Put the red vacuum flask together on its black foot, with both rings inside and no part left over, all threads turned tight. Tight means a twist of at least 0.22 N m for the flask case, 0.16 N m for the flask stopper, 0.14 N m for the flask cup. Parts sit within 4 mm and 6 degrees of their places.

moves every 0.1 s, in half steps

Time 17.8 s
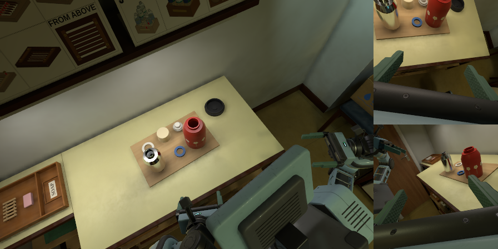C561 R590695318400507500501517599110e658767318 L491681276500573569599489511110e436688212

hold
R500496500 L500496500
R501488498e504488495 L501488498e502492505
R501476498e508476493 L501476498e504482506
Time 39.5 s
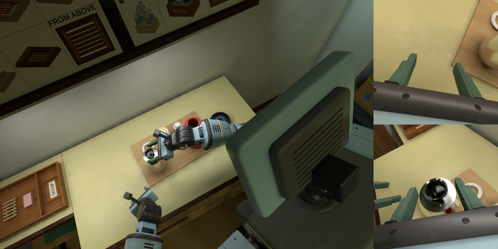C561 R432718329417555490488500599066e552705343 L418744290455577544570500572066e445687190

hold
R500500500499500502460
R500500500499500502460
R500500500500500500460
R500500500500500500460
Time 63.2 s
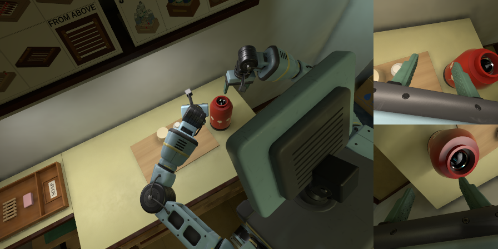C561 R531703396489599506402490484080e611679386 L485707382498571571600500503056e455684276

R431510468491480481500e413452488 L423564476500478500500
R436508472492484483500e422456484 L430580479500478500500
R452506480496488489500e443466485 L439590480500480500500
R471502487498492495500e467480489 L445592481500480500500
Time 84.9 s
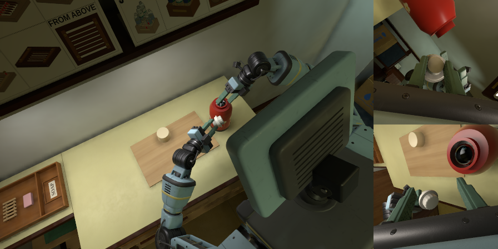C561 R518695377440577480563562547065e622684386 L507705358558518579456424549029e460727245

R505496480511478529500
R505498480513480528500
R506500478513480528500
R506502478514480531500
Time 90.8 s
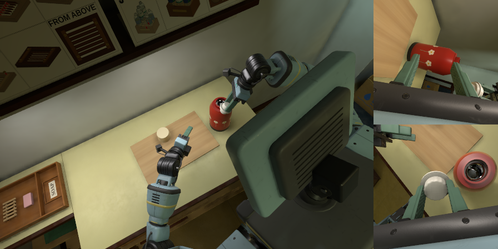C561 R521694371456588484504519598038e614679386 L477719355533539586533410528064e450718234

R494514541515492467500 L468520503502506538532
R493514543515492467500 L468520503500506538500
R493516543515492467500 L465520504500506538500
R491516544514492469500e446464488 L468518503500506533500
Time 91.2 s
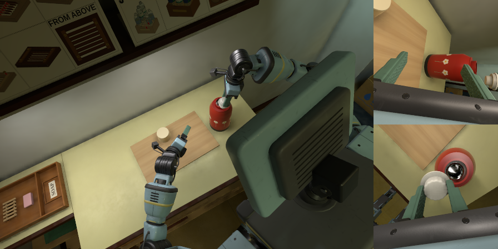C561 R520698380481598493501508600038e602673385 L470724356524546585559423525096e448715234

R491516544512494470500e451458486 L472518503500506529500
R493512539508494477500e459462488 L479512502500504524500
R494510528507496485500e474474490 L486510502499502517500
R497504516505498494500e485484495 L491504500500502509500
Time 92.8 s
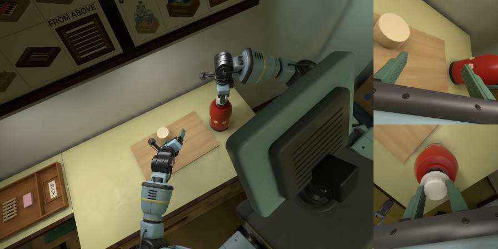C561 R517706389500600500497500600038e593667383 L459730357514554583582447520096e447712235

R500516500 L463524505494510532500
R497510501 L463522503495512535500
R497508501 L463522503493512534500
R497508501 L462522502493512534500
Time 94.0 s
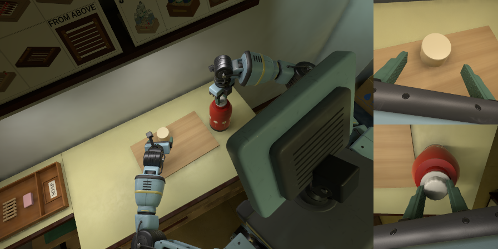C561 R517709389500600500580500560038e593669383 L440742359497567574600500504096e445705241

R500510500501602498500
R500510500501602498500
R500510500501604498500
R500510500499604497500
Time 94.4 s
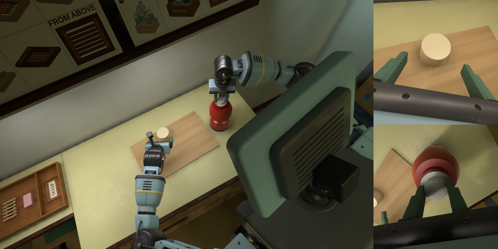C561 R517709389500600500599500487038e593670383 L440742359497567574600500504096e445706241

R500510500499604497500
R500510500501604498500
R500510500499602497500
R500510500499590497500e498498499
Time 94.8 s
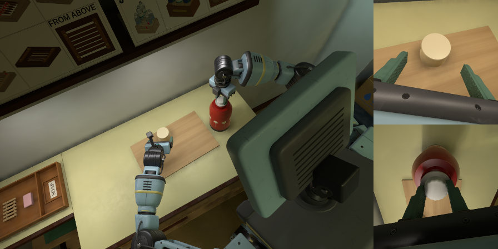C561 R517710389500600500562500422038e593670383 L440742359497567574600500504096e445706241

R500510500499572497500
R500510500498542499500
hold
hold
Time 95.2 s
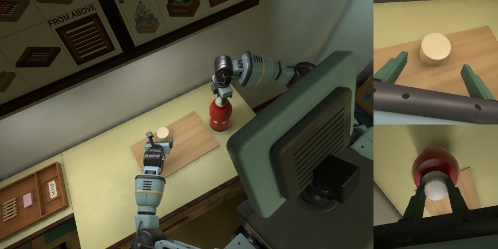C561 R517710389500600500533500406038e593670383 L440742359497567574600500504096e445705241

hold
R499506502499500497515 L497506507
R499504502 L498512514
L497520525
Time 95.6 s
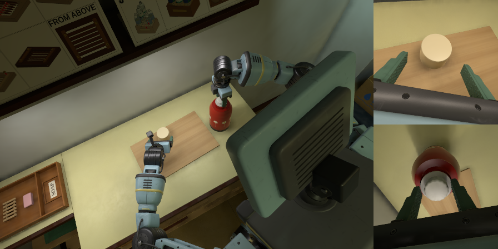C561 R517710390501600500533500406053e592670383 L440743361497567574600500504096e446706243

R500498500499496502500 L497526534
R501498498499468502500 L499530535500502500500
R501500498500438500500 L498530532
R500500500500414500500 L498528528
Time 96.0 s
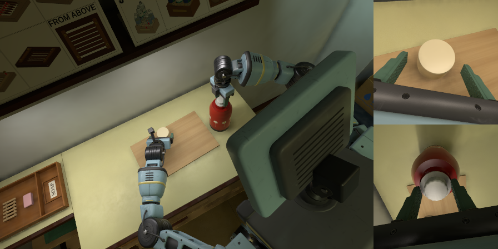C561 R517710389500600500561500421053e593670383 L439750369498567574600500503096e449708251

R500500500497400501500 L500524524
R500500500497396501500 L500520520
R500500500500394500500 L500514515
R500500500500394500500 L498510508
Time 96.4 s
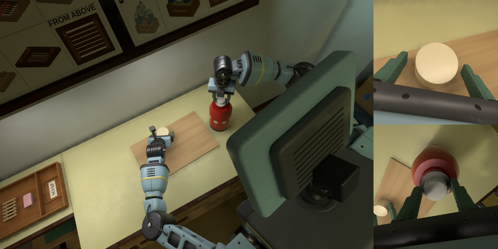C561 R517710389501600500599499488053e592670383 L439754373498567574600500503096e452709256

R500500500499394502500 L499506506500500500460
R500500500499394502500 L499504502500500500460
R500500500499394502500 L502500501500500500460
R500500500499394502500 L500500500500500500460
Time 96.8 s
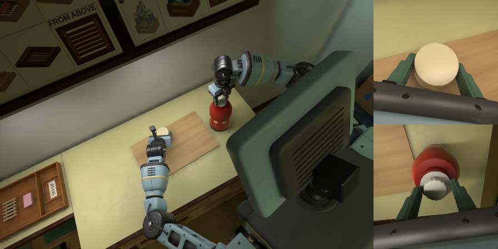C561 R517710389500600500578500563053e593670383 L439754373498567574600500503069e452710257

R500500500500394500500 L500500500500500500490
R500500500500396500500 L500500500500500500490
R500500500497396501500 L500500500500500500490
R500502500497394501500
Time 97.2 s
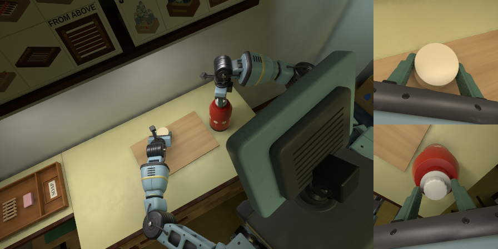C561 R517710389500600500509500600053e593670383 L439754373498567574600500503069e452710257

R500502500500394500500
R500500500500394500500
R500498500499394502500
R500500500497394501500
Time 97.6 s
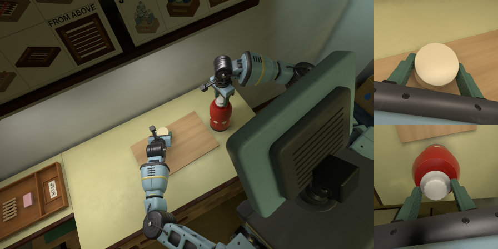C561 R517710389500600500435500576053e593670383 L439754373498567574600500503069e452710257

R500500500497394501500
R500500500499394502500
R500500500499394502500
R500500500500394500500
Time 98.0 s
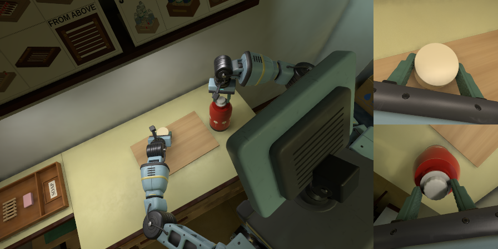C561 R517710389500600500400500505053e593670383 L439754373498567574600500503069e452710257

R500500500500394500500
R500500500500394500500e500492500
R500500500499396502500
R500500500497396501500
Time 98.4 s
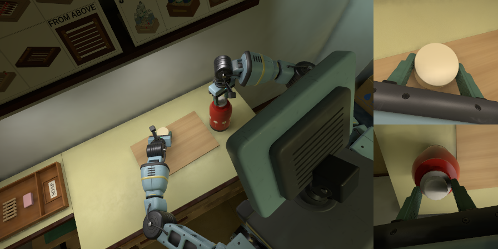C561 R517710389500600500426500432053e593669383 L439754373498567574600500503069e452710257

R501500498498398499500
R501500498500422500500
R500500500500452500500
R500500500500478500500
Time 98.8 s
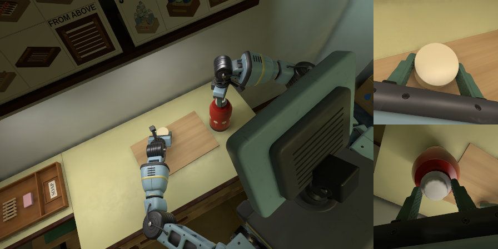C561 R517710389501600500468500405053e593669383 L439754373498567574600500503069e452710257

hold
hold
R500500500500500500460
R500500500500500500460
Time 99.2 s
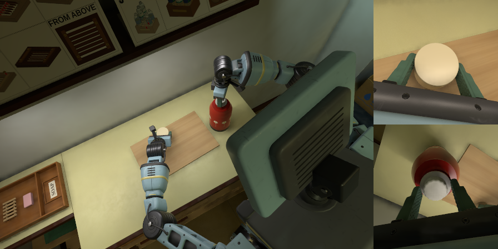C561 R517710389500600500469500405045e593669383 L439754373498567574600500503069e452710257

R500500500500500500460
R500500500500500500461
R500500500500506500500
R500502500500530500500
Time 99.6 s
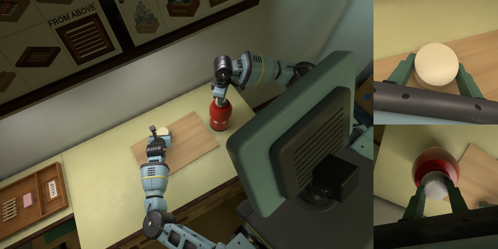C561 R517710389500600500465500406038e593669383 L439754373498567574600500503069e452710257

R500504500500558500500
R500506500500582500500
R500508500501596498500
R500508500501602498500
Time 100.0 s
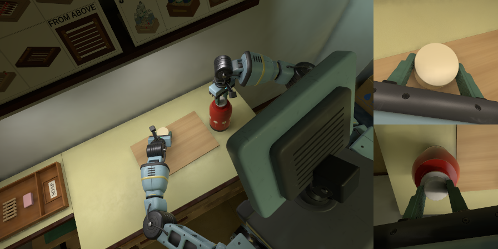C561 R517710389500600499416500445038e593670383 L439754373498567574600500503069e452710257

R500508500501604498500
R500508500501606498500
R500508500502606496500
R500508500502604496500
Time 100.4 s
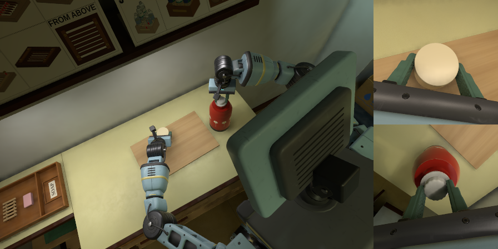C561 R517710389499600500402499521038e593670383 L439754373498567574600500503069e452710257

R500508500502604496500e498496499
R502508501499604497500
R502508501499604497500
R500508500499604497500
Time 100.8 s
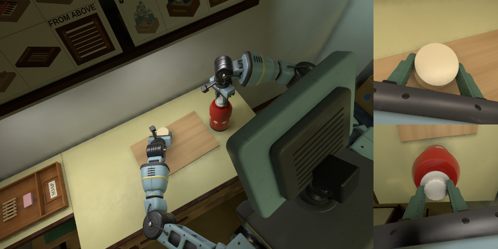C561 R517710389499600500446499584038e593670383 L439754373498567574600500503069e452710257

R500508500499604497500
R500508500499604497500
R500508500499604497500
R501508498499604497500
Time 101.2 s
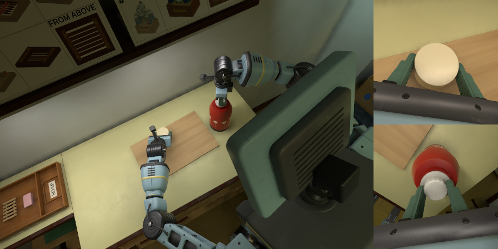C561 R517710389500600500521500598038e593670383 L439754373498567574600500503069e452710257

R501508498499604497500
R501508498499606497500
R501508498501606498500
R501508498501604498500
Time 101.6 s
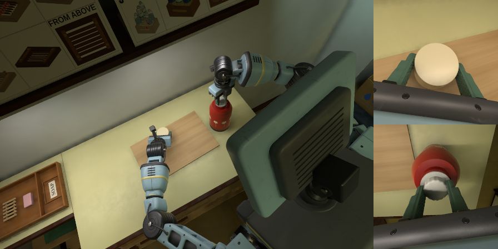C561 R517710389500600500584500554038e592670383 L439754373498567574600500503069e452710257

R500508500501604498500
R500508500501604498500e500498500
R501508498501604498500
R501508498501604498500
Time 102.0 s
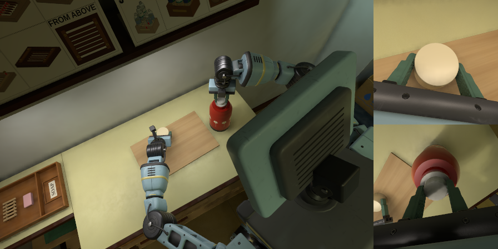C561 R517710389499600500598501479038e593670383 L439754373498567574600500503069e452710257

R501508498499604497500
R500508500499604497500
R500508500499602497500
R500508500499590497500
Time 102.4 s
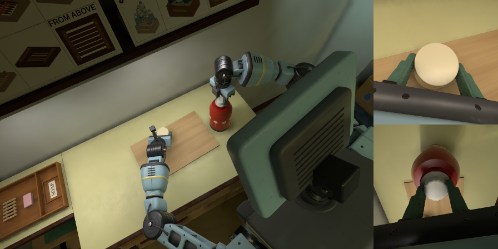C561 R517710389499600500556501417038e593671383 L439754373498567574600500503069e452710257

R500508500499572497500
R500508500499542497500
hold
hold
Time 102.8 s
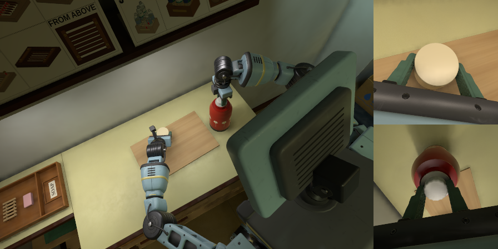C561 R517710389500600500533500405038e593671383 L439754373498567574600500503069e452710257

hold
R500504500498500499515
R500502500
hold
R500500500498496499500
R500500500498468499500
R498500499498438499500
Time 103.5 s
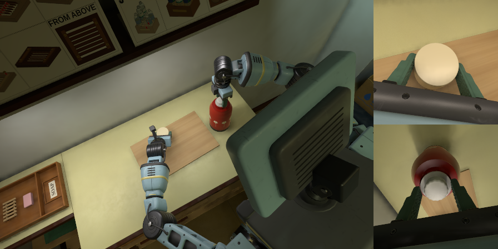C561 R517710389500600500542500409053e593671383 L439754373498567574600500503069e452710257

R499500497500416500500
R501500498499402502500
R502500501499398502500
R500500500499398502500
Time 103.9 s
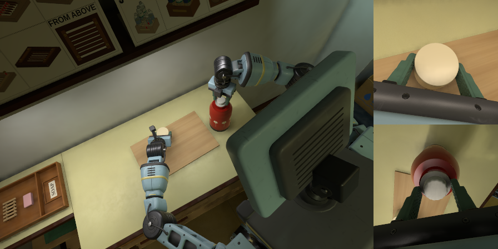C561 R517710389500600500590500457053e593671383 L439754373498567574600500503069e452710257

R500500500500396500500
R500500500498396499500
R500500500498396499500
R500500500499396502500
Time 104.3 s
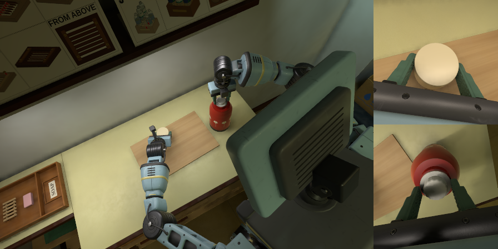C561 R517710389501600500594499534053e592671383 L439754373498567574600500503069e452710257

R500502500499396502500
R500502500499398502500
R500500500499398502500
R500500500500396500500
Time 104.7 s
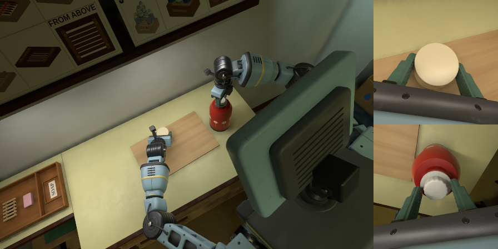C561 R517711389500600500543500590053e593671383 L439754373498567574600500503069e452710257

R500500500500396500500
R500500500497396501500e500492500
R500500500497396501500
R499500502499398502500
